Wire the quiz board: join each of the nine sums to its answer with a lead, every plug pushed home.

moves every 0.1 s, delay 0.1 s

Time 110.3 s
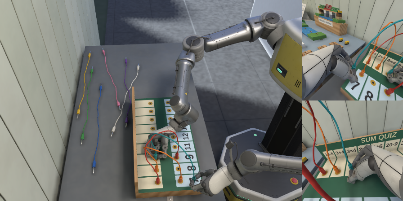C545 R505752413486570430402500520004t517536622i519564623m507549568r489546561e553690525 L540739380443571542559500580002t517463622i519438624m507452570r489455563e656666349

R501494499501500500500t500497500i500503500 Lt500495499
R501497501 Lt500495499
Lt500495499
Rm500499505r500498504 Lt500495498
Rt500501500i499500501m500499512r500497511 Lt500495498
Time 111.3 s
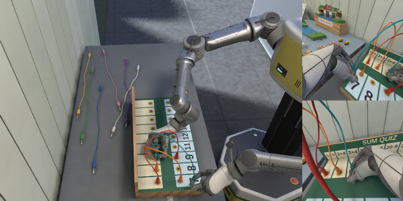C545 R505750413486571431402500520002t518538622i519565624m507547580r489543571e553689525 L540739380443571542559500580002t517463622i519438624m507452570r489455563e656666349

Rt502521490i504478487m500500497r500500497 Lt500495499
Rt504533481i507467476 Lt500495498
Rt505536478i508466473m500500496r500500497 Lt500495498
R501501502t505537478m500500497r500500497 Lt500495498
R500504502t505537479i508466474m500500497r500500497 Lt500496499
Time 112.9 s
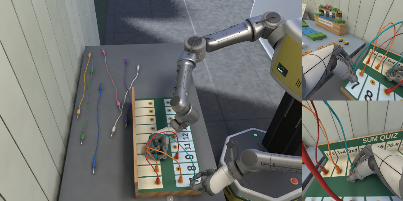C545 R506752412486570430402500520000t518540621i519564622m507549568r489546561e553690524 L541739380443571542559500580002t517463622i519438624m507452570r489455563e656666349

R502501501i500501500 L523497503
R502500501i499502500 L531494506
R503497506t500500499 L536488514500498500500
R504494513t500498500i500503500 L536482522500496500500t500494498i501506497r500500499
R503492522t499496500i500503500 L522476534500494500500t500493498i501507497m500500499r500499498
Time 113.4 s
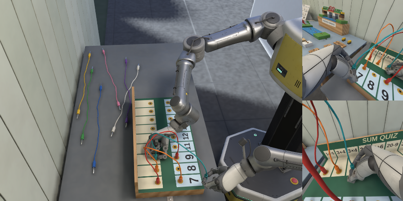C545 R506752414486571431402500520003t518538621i518566623m507549568r489545561e552690527 L555736384442571541557500582002t517463622i519438624m507452570r489455563e669663346

R502491528500499500500t499496501m500499503r500500503 L506475545500492500500t500492498i501508496e477496505
R500491537500498500500t499496501m500498507r500499506 L497481552500491500500t500492497i502509495m500500498e458501510
R499490543500496499500t499497501m500498508r500498507 L495489555500490500500t500491497i502510495e445507516
R497489546500495499500i499501501m500499507r500499506 L495495556500490500500t500490496
R496489547500495500500m499500505r500500505 L495498556500491500500t500490497r500500499
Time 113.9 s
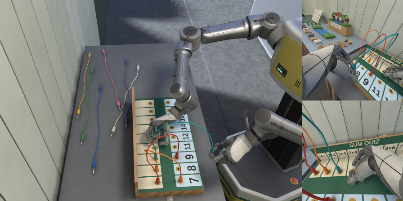C545 R507747432489571430401500516009t517533622i518569623m507546575r489543567e549684548 L558726408436570531543500590001t517463622i519439624m507452568r489454561e648665353

R495490547500494500500t500499500m499501504e501485545 L495503556500491500500t500490497
R495490548500494500500r500500502e503482545 L495508556500490500500t500490497
R494491548500494500500 L494517553500490500500t500490497e439525548
R495492547500494499500m500500501 L491525546500491499500t500490497e446515551
R495490543500495499500 L478523533500493500500t500492497i501508496e454495549
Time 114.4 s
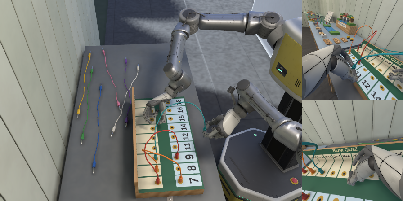C545 R504742458495571429400499506011t517532622i518571624m506547580r489543571e552675573 L555732436432571519527500596001t517463622i519439624m507452568r489454560e616675376

R496491538500495500500 L464519520500495500500t500493497i501507497e465485544
R497494530500496500500 L459511508500497500500t500492497i502508496e479491529
R498494523500497500500 L460504500t500491497i502509496
R499496516 L467501496t500490497
R500496511500498500500 L475500496t500490497
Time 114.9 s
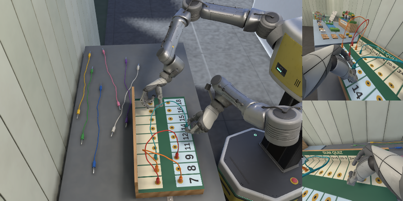C545 R502739476500570429400500499011t517532622i518571624m506547580r489543571e556668586 L535740443430570514520500598001t517463622i520439624m507452568r489454560e605671391

R501498508 L482499497t500490497
R501498505 L487499498500500500500t500490496
R501499502 L492499499t500492497i501508496
L496499499t500495498i500505498
L498498498t500496499i500504498m500500501r500500501
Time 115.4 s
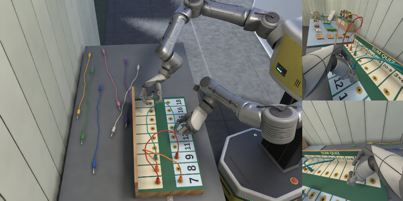C545 R502738479501570429400500498011t517532622i518571624m506547580r489543571e557667588 L527740443431571514520500598001t517463622i519438624m507452568r489454560e604672392

Lt500496498
Lt500495498m500500502r500500502
Lt500495498
hold
hold
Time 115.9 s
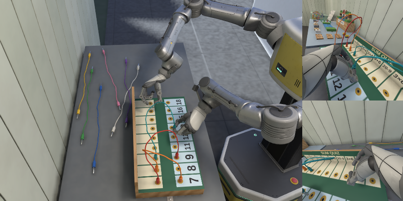C545 R502738479501570429400500498011t517532622i518571624m506547580r489543571e557667588 L526740442431571514520500598002t517463622i519438624m507452570r489454562e604672392

hold
hold
R503499498 L502500498
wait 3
L501502500500500501500t500495499i501505498r500501500
L501505500500500502500t500495499
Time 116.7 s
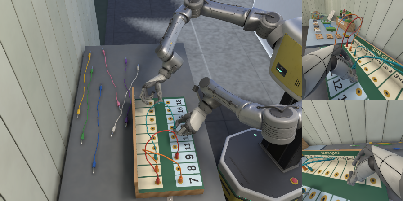C545 R502738478501570429400500498011t517532622i518571624m506547580r489543571e557667587 L526740442431571514520500598002t517463622i519438624m507452570r489454562e604672392

L502506499501500503500t500494499
L502505499501500503500t500494498m500500499r500499499
L502505499500500502500
L501504500
L501504500t500495498
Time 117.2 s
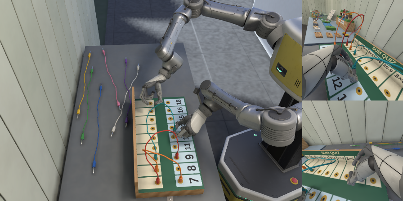C545 R502738478501570429400500498011t517532622i518571624m506547580r489543571e557667587 L526743442428568515520500598002t517463622i519438624m507452569r489454561e604675392

L501504500
L502504500
L502503500
hold
L501500499
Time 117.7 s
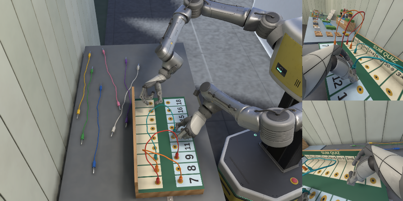C545 R502738478501570429400500498011t517532622i518571624m506547580r489543571e557667587 L526746442428568514520500598002t517463622i519438624m507452569r489454561e604677393

hold
hold
hold
R500498503 L501500501500493500500t500492497i501508496
R499497508 L501501501500485500500t500490497i502510495e488504522
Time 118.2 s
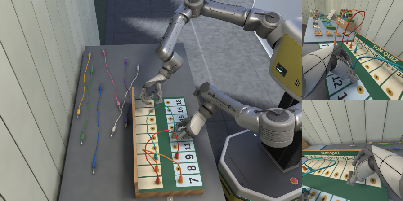C545 R502738479501570429400500498011t517532622i518571624m506547580r489543571e557667588 L526746442427568512516500599002t517463622i519438624m507452569r489454561e603677394

R497497513 L501502502500482500500t500489497i502511495m500500499r500500499e485498529
R496496516 L501501502500482500500t500489496e485495532
R496496516 L501502500500482500500t500487495i502512494e487496530
R496497516 L501502500500482500500t501485494i503514493e489501530
R496496515 L500502501500482500500t501483494i503516492e489500533
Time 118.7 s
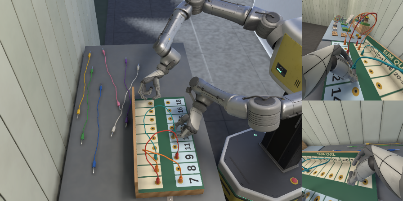C545 R499737487501570429400500498011t517532622i518571624m506547580r489543571e560663592 L526747442427567487483500598001t517463622i519439623m507452568r489454560e596676410

R497497513 L500503502500482500500t501481492i503518490e490501534
R498498511 L500503501499483500500t502479492i502519489e492503531
R499496507 L500502499499483500500t502478491
R501498503 L500503499500482499500t502478491
R501499501 L500504500500483499500t502478491e497513526
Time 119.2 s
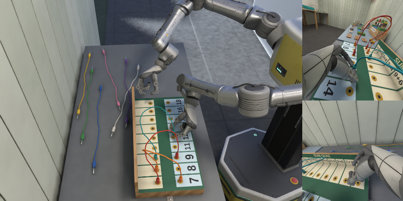C545 R498735493501570429400500498011t517532622i518571624m506547580r489543571e561659594 L526748442436567464451500587001t517463622i519440623m507452568r489454560e593678425

L501502500500490500500t503478490e498506518
L501501499t503478490
R502499499 Lt503478490i504517490
Lt503477490
Lt503477490
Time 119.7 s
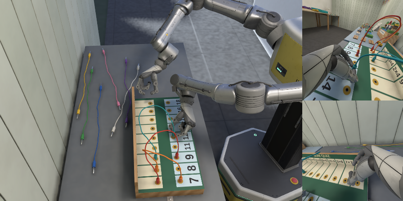C545 R497736493501570429400500498011t517532622i518571624m506547580r489543571e561659594 L526748442439567458443500582001t517463622i519440623m507452568r489454560e592679430

Lt503478490
Lt503478490
Lt503478490
Lt503477490
Lt502478491
Lt501489496i502508496
L501500499t500501500i500501500
L501500499500505500500i500499500
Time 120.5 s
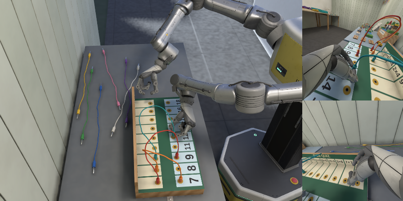C545 R497736493501570429400500498011t517532622i518571624m506547580r489543571e561659594 L526748442439567458443500582001t517464622i519440623m507452568r489454560e592679430

L501499498500513499500t500501500
L501498497501518499500t500501500i500499500
L501497497501519500500t500502500i500499500
L501497497500518499500t499505500i499494500m500500501r500501501
L501497498500518499500t499506500i499490500m500501506r500502505
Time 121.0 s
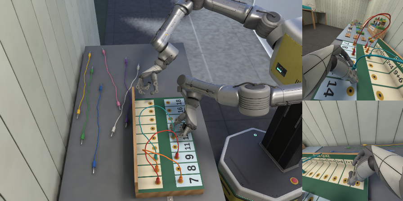C545 R497736493502570429400500498011t517532622i518571624m506547580r489543571e561659594 L526748442431568476467500594005t517466623i519437623m507452568r489454560e594672419

L501498499501519499500t500504500i499492500m500502508r500503507
L501499498501518499500t500501500i500497500m500501508r500502507
L501498497500518499500t500498500m499500506r500501506
L501498498500518500500i500501500m499499504
L502499498500518500500
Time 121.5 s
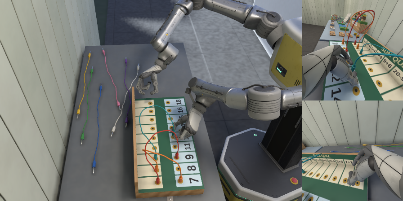C545 R497736493502570429400500498011t517532622i518571624m506547580r489543571e561659594 L526748442428569500501500600012t516470623i518429623m507453578r489457570e597665408

L502499498500518499500r500500501
L501499497500518499500m500500501
L501499498500518499500
L501498498500519499500
L500498498500519499500
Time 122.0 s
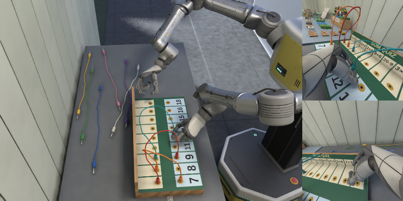C545 R497736493502570429400500498011t517532622i518571624m506547580r489543571e561659594 L526748443434571524535500594011t516469623i518429624m506453580r489457571e603659397

L501499498500513500500
L502499499501506500500
hold
hold
Lt500499500
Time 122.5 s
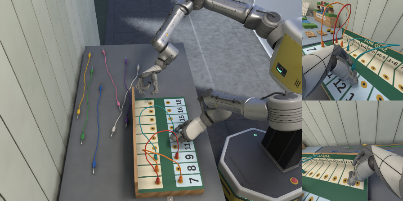C545 R497736493502570429400500498011t517532622i518571624m506547580r489543571e561659594 L526748443439571535549500587011t516469623i518429624m506453580r489457571e605658393

Lt501496500i500504500
Lt501494500i500505500
Lt501494500
Lt501494500i501505500
Lt501494500i501505500
Lt500499500i500505500
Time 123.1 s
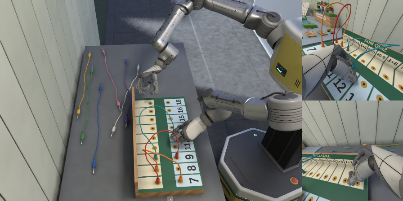C545 R497736493502570429400500498011t517532622i518571624m506547580r489543571e561659594 L526748443439571535549500587002t518462623i519434624m506453580r489457571e605658393

Lt501491496i501508496
Lt503476488i505522486m500500497r500499497
Lt505464478i508532475r500500497
Lt505462477i508533474m500500496r500500497
Lt505461476m500500497r500500497
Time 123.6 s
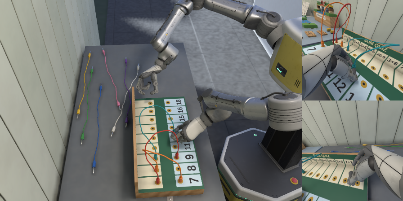C545 R497736493502570429400500498011t517532622i518571624m506547580r489543571e561659594 L526748443439571535549499587000t518460622i519437623m507453577r489456568e605658393

Lt505462477m500500497r500500497
L500499499499495501500t505462476m500500497r500500497
L500500499499487501500t505463476i508534473m500500497r500499497
L501501499500482500500t505463476m500500497r500499497
L500502500500481500500t505463476m500500497r500499497
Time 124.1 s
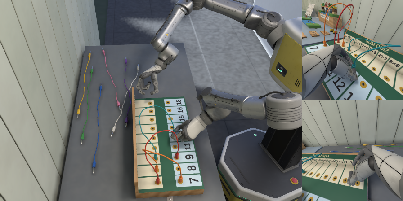C545 R497735493501570429400500498011t517532622i518571624m506547580r489543571e561659594 L526748443435571528539500592000t518459622i519436623m507453572r489456564e602660397

L500503500499481500500t505463476m500500497
L501503499499481500500t505463477m500499498r500499498
L501503499499481500500t505463477m500499498
L500504499499481500500t505463477m500499499r500498499
L500504499500481500500t505463477m500499499
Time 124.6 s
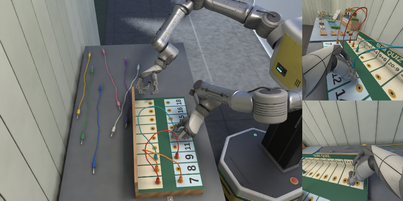C545 R497736493501570429400500498011t517532622i518571624m506547580r489543571e561659594 L526748443430571504505500600000t518459622i519436623m507452568r489454561e597666408

L501505498500481500500t505463477
L501505498499481500500t505463477
L500506498499481500500t505463477i508534474
L500505499499481500500t505462477i508534475
L500506499499481500500t505462476
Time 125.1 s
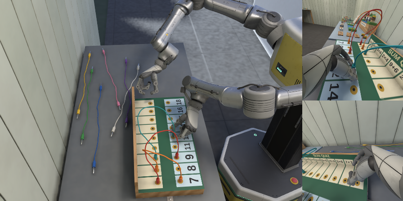C545 R497736493501570429400500498011t517532622i518571624m506547580r489543571e561659594 L526749443433571479470500595000t518460622i519436622m507451568r489453560e593673420

L500506498500482500500t506462476
L500507498500482500500t505462476
L500509497499486500500t505462477
L501511497t505462477
L501511496500498500500t505462477
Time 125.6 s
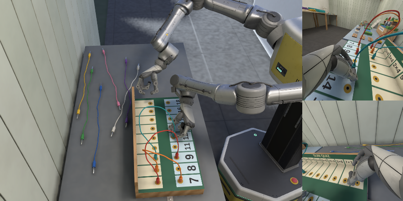C545 R497736493501570429400500498011t517532622i518571624m506547580r489543571e561659594 L526751443441571460444500583000t518460622i519436622m507451568r489453560e592680430

L501512496t505462477
L501511496t505462477
Lt506462477
Lt506462477
Lt506462477
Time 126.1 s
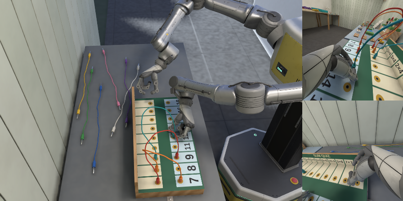C545 R498735493501570429400500498011t517532622i518571624m506547580r489543571e561659594 L526752443441570460443499582000t518460622i519436622m507451568r489453560e592681430

Lt506462478
Lt505462478
Lt505462478
Lt505462478
Lt505462478
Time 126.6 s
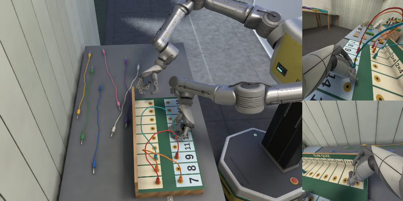C545 R498735493501570429400500498011t517532622i518571624m506547580r489543571e561659594 L526752443441570460443499582000t518460622i519436622m507451568r489453560e592681430

Lt505462478
Lt505462478
R501499499501499500500 L501508497t503477490i504521489
R500499498502499500500 L501503498t500498499i500502499
R500497497504500501500 L501500500t500501500i500499500
R500496498506499501500
R501493498507499502500 L504499502t500501500i500499500
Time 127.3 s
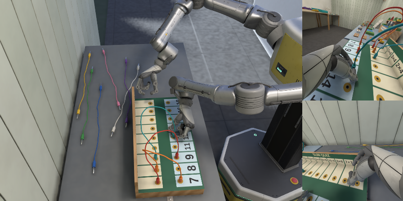C545 R497735493502573432400499497011t517532622i518571624m506547580r489543571e561655591 L526752443442571460443500582002t518462621i519435622m507451568r489453560e592681430

R500492498508499503500 L509498505501500500500t500501500i500499500
R500492497510498503500 L515496509503500500500t499504500i499496500
R500492496510498503500 L522495514505500501500t499506500i499496501m500501504r500502504e499487499
R500492496511498503500e497494490 L529493518507501501500m500502508r500501505e499476499
R500493497511498502500e497486483 L535489521509502500500m500502508r500501506e500472496
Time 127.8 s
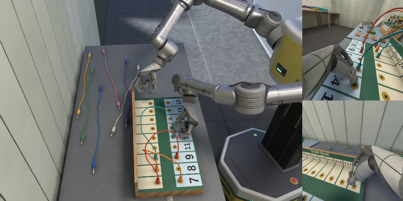C545 R496732492500584445400496493011t517532622i518571624m506547580r489543571e560649586 L533751448441572464443495582008t517466622i518431622m507452570r489454562e592674429

R499493497510499502500e497482479 L536483520511503498500t500502501i500499501m500500507r500501506e502469489
R499491495510499503500 L531476512513506495500m500500502r500501505e505470479
R499492496511498503500 L521471503514509493500m500500502r500502504e509474467
R499494496511498503500 L508469495513511493500m500500502
R498495496510498503500 L500467489510513492500
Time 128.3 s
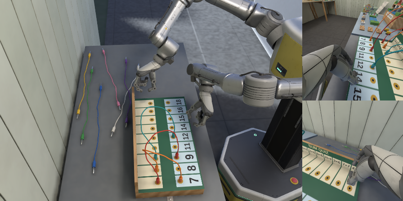C545 R494729491498593463401493489011t517532622i518571624m506547580r489543571e559641578 L548740455443582487452480586011t516469622i518430624m507453578r489456570e596658415

R498495496510498503500 L497464486507515491500m500499502
R498495496511499503500 L497463486504515492500
R498495495511499503500 L497463486500515493500m500500501
R498496495510498503500 L497462486498516493500
R497497495510498503500 L496463486496516492500
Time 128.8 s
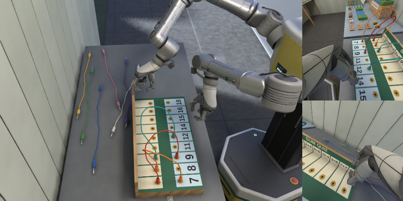C545 R492727490494598481402491484011t517532622i518571624m506547580r489543571e558637569 L546721449456590508475479594011t516469622i518430624m507453580r489457571e604644401

R496498495511498503500 L496464487495516493500
R496499495511498503500 L496464487495516494500
R496498495510499503500 L496466486495516493500
R496498494510499503500 L496469484495516493500
R496499494511498503500 L495474480495516494500
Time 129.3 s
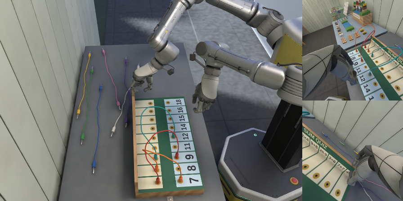C545 R489726488489599500403490479011t517532622i518571624m506547580r489543571e557635559 L544702442472595511503489599011t516469622i518430624m507453580r489457571e611633396

R496500495511498503500 L494481475495516494500
R496499495510498503500 L492489471495515493500
R496499495510498503500 L491495468494515493500
R496499495510499503500 L491498467493515492500
R496499495510499503500 L491499468492514492500
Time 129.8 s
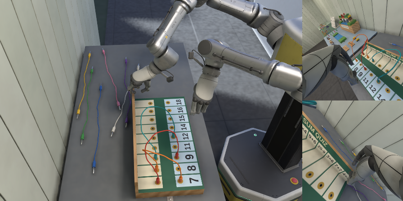C545 R485726487485597519404490474011t517532622i518571624m506547580r489543571e556635548 L539695427488599507531497595011t516469622i518430624m507453580r489457571e617631389

R496499495511498503500 L492499470490512492500
R496500495511498503500 L492499472490512492500
R496500495510498503500 L492499473490512491500
R496500496510498503500 L492500473489511491500
R496500496510498503500 L492500473489511491500
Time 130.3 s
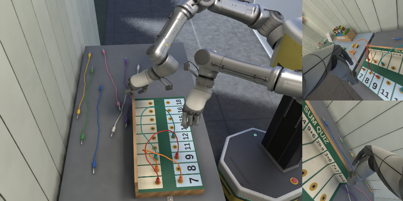C545 R482726484479590537406491468011t517532622i518571624m506547580r489543571e556636537 L535695410505599489553506585011t516469622i518430624m507453580r489457571e617631389

R496500495510498503500 L492500473489512492500
R496500496511499503500 L493499473490512492500
R496500496511499503500 L493499473490511491500
R496500496510498503500 L492500474489512491500
R496500497509498503500 L493501474489512491500
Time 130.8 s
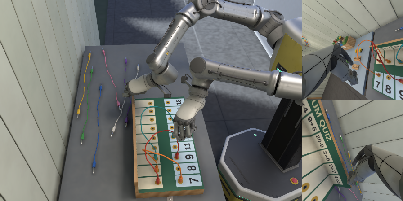C545 R479727483474580554407494464011t517532622i518571624m506547580r489543571e557640526 L530695394517593468572511569011t516469622i518430624m507453580r489457571e616632389

R497499497507499503500 L493500474490512492500
R498499498506499502500 L493500473490511492500
R500500498505499501500 L493500473490511492500
R499500499503499501500e497512496 L493500474490512491500
R500499500502499501500e497510499 L494501476490511492500
